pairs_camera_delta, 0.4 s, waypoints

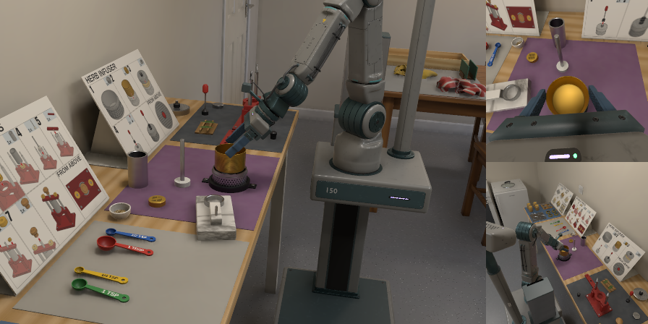R -33 -43 1476, -71 65 26, -2 -39 92, 84. Base. Camera 651, 4 -92 -39

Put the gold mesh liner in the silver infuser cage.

position x=-2 y=+29 z=+12 grip=-10 | base forward=+0 left=+0 turn_left=+0.0
